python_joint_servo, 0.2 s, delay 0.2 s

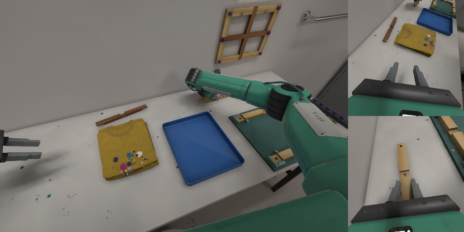R joints 74 31 -89 66 -139 99 117, 742 -391 18, 11 -69 -72, -99 -15 0, 29. L joints 48 89 -56 118 123 -50 125, 487 347 142, 27 -68 -68, -93 -37 1, 43. Torso joints 580. Base. Camera 133 -17 572, 67 -15 -72, -22 -97 0
right.servo_j([1.300, 0.547, -1.545, 1.146, -2.420, 1.729, 2.046])
right.gripper.move(0.029)
left.servo_j([0.835, 1.545, -0.978, 2.054, 2.145, -0.870, 2.179])
left.gripper.move(0.043)
torso.move(0.580)
base.move(0.000, 0.000, 0.000)

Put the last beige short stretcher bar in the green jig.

right.servo_j([1.323, 0.563, -1.539, 1.178, -2.412, 1.757, 2.034])
right.gripper.move(0.000)
left.servo_j([0.835, 1.546, -0.978, 2.054, 2.146, -0.869, 2.179])
